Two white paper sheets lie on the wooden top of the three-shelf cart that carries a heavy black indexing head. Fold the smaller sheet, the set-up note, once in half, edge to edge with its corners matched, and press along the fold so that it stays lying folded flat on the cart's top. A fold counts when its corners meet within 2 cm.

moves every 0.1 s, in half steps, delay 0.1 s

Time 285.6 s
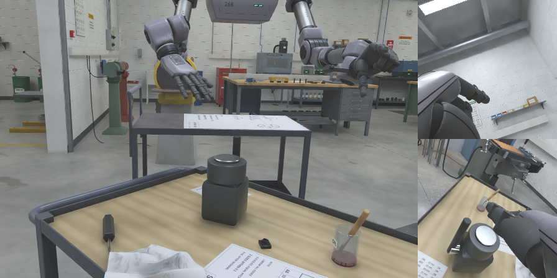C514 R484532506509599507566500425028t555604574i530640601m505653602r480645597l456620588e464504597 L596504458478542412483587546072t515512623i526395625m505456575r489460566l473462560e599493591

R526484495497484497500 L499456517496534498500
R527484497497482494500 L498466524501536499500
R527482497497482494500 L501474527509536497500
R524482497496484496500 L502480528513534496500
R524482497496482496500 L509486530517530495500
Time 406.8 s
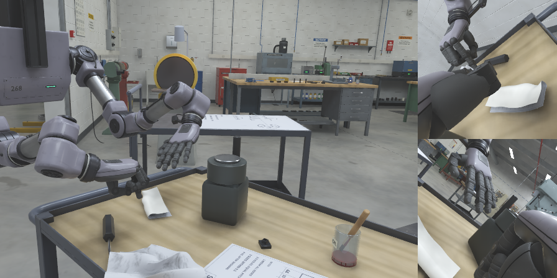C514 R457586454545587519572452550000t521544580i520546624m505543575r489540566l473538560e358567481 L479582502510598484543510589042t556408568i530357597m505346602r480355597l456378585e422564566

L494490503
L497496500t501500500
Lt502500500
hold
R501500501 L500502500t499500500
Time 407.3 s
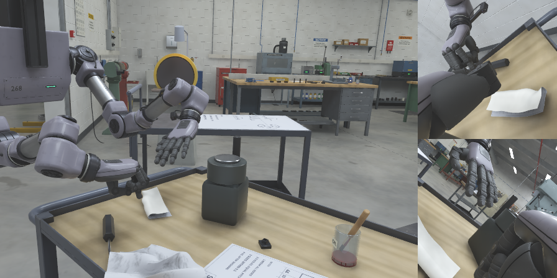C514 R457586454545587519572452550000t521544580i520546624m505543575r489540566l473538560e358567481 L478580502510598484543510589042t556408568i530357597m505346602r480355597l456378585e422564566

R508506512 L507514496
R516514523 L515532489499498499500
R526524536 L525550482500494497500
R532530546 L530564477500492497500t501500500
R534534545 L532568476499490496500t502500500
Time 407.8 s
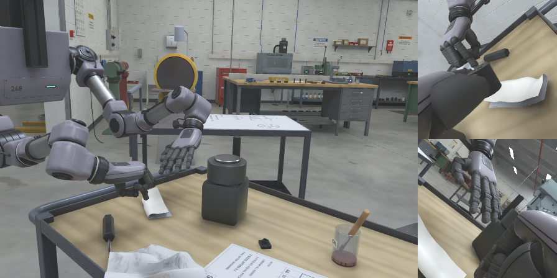C514 R461590460545587519572452550000t521544580i520546624m505543575r489540566l473538560e360567485 L482589499511598484541510591042t555408568i530357597m505346602r480355597l456378585e422564566

R531532539 L529566478497490494500
R522530523 L519558482497494497500t499501500
R512530510 L510552488499494499500
R507528504 L503542492
R501526501 L500532494499496499500
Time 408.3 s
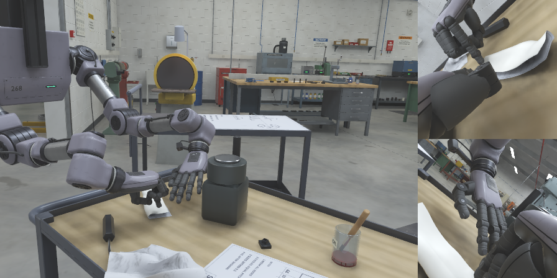C514 R467598467545587519572452550000t521544580i520546624m505543575r489540566l473538560e364566490 L488605495514598484534510593043t555409568i530357597m505346602r480355597l456378585e424561564

R500522500 L501518499t501499500
R499516499 Lt502499500
R500512500 L500500500
R500510500 Lt499500500
hold
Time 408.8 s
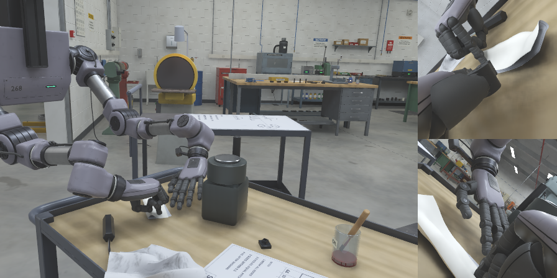C514 R467603467545587519572452550000t521544580i520546624m505543575r489540566l473538560e364566490 L488608494515598484533511594042t557408568i530357597m505346602r480355597l456378585e423562564

hold
R497504500 L493508496501500499500
L488518493t501500500
L489518491t502500500
Ri500501500 L493514496
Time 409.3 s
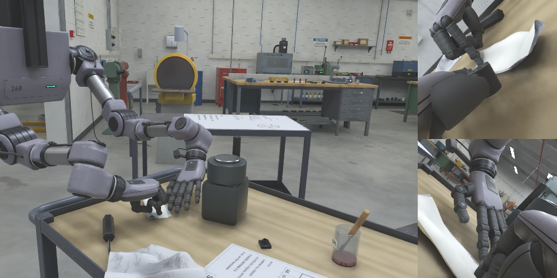C514 R467603467545587519572452550000t521544580i520547625m505543575r489540566l473538560e364566489 L486611493515598484533510594042t555409568i530357597m505346602r480355597l456378585e422562564

L497512497t499500500
Ri500502501 L499512499
R497498500 L499512501i500502502
R496492501 Lm500501502
R494492500 Lt501500500m500502503
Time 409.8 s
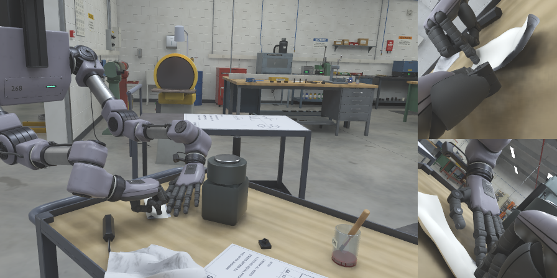C514 R467603467545587519572452550000t521544580i520547625m505543575r489540566l473538560e364566490 L486613492515597483533511594044t555408568i531354594m505345601r480355597l456378585e422562564

R490496498i500499500 L499508501t502500500i499506506m500504504
R492502497 Li499508508m500499499
R496508498 Lt499500500i499510510m500498496
R500510500 L498508504
R499508501 Li500502504m500501500
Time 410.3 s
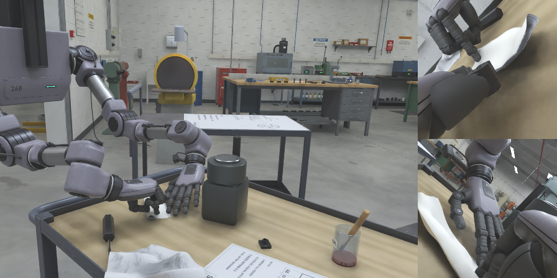C514 R466603466545587519572452550000t521544580i520547624m505543575r489540566l473538560e363567490 L486613492514597482533512593043t556408568i530356595m505345600r480355597l456378585e422562564

R496506501 Li499504506m500498497
R492506500i500501500 Lt501500500m500495494
R490504498 Lt502500500i499508508m500495493
R487504498 Li499505506m500495493
R487504498i500497499 Lt499501500i500504504m500498498
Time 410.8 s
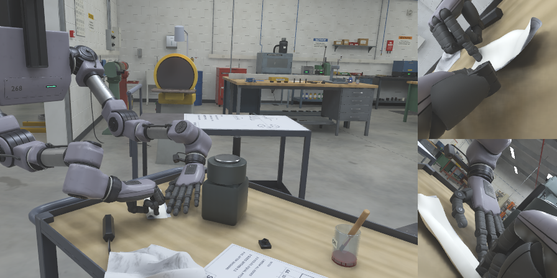C514 R465603466546587519572452550000t521544580i521549625m505543575r489540566l473538560e362568490 L486613492514597482533512593044t556408568i530355595m505343598r480355597l456378585e422562564

R490504498i500495499 Li499505505m500501501
R493504498 Li499504504m500503504
Ri500495498 Li499507508m500504505
Lt501500500i499510510
Ri500498499 Lt502499500i499510511
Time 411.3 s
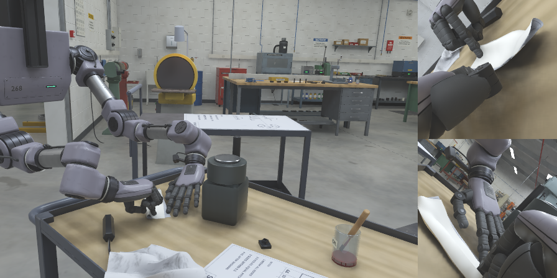C514 R464603466546587519572451549000t521544580i520547625m505543575r489540566l473538560e361569490 L486613492515597483533512594045t555409568i531355594m505345600r480355597l456378585e422562564

Ri500498499 Li499510511m500503503
Lt499500500i499508509m500504504
Li499509510m500502502
hold
R494506500 Li499510510
R492506497 Lt501500500m500500501
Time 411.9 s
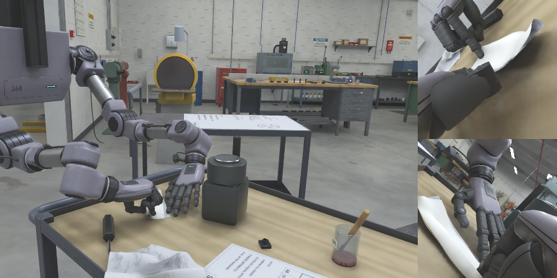C514 R464603466546587519572451549000t521544580i520546624m505543575r489540566l473538560e361569490 L486612492514597482534512593043t555409568i530356596m505347602r480355597l456378585e422562564

R490506498 Lt502499500
Ri500499500 Lm500499500
Lt499500500i499510510m500499498
Ri500501500 Lm500495493
Lm500495493
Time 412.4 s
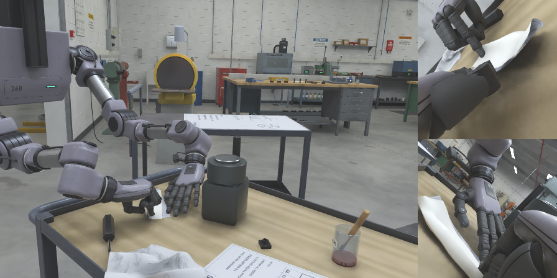C514 R463603465546587519572451550000t521544580i520546624m505543575r489540566l473538560e360570490 L486612492514597482534512593042t556408568i530357597m505347603r480355597l456378585e422562564

hold
R499500501i500501501 Lt501500500i499511510m500497495
R501492501i500501500 Lt502500500m500498498
R504482504 Li499511511
R504474504 Lt499500500i499509509m500500499
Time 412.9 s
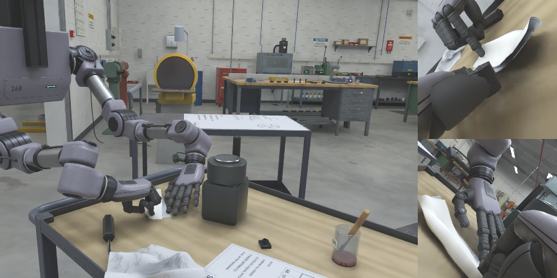C514 R463602465545587519572452550000t521544580i520547624m505543575r489540566l473538560e361569490 L486612492514597482534513593043t556409568i530357597m505344599r480355597l456378585e422562564

R501468501 Li499507508m500503503
R496466498 Lm500503504
R494476500 Li499507508
Lt501500500
Lt502500500i499508509
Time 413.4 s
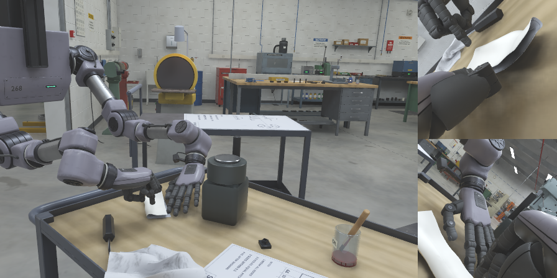C514 R463595465545587519572452550000t521544580i520547624m505543575r489540566l473538560e361569490 L486613492514597482533512593043t555409568i530356596m505346601r480355597l456378585e422562564

hold
R499500499 Lt499500500i499507507
R493494490 L498506504509498497500i500503503
R488484481 L497500506i500501501
R484478471 L497496506509498497500i500503502
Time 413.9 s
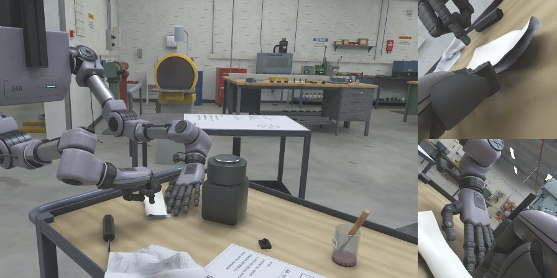C514 R462594465545587519572452550000t521544580i520547624m505543575r489540566l473538560e361569490 L486612492514597483533511594043t555409568i530356596m505346602r480355597l456378585e422562564

R483474467 L501490504t501500500i500503503m500499498
R484474466 L505480506504502499500t502500500i500503503m500500499
R485478470 L508468506501504499500i500501501m500501500
R487484477 L507452510500506500500t499500500i500499499
R491488484 L500442514501506501500
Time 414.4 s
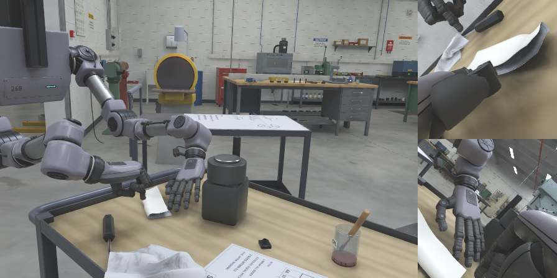C514 R458587456545587519572452550000t521544580i520547624m505543575r489540566l473538560e359568483 L487608494516598486534508594041t556409568i530359599m505346601r480355597l456378585e422562563

R496492490 L487436518501508501500
L484456512
L493486504t501500500i500499500
L499498501501500501500t502500500
hold
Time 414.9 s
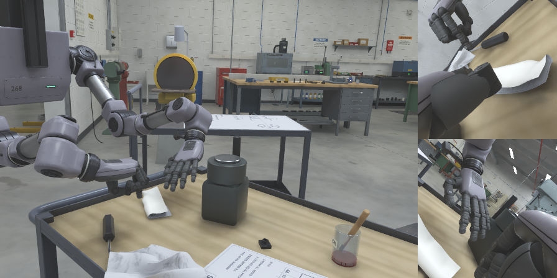C514 R457586454545587519572452550000t521544580i520547624m505543575r489540566l473538560e358567481 L484595497514598486538508592042t555409568i530357597m505347602r480355597l456378585e422563564

Lt499500500i500500499
Li500499498
L497492503499502501500i500498497
L493480507497504503500i501496495
L485468511496504504500t501500500
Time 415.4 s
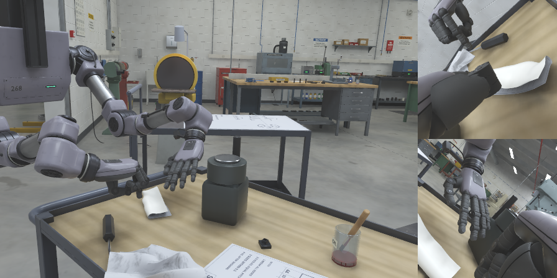C514 R457586454545587519572452550000t521544580i520547624m505543575r489540566l473538560e358567481 L484595497513598486539508592041t555409568i530358599m505347602r480355597l456378585e422563564

L480458513497504503500t502500500
L477456513500506503500i500501500
R500500500 L478460512503506503500t499500500i500501501
L483468511i500502502
L487478507500502503500
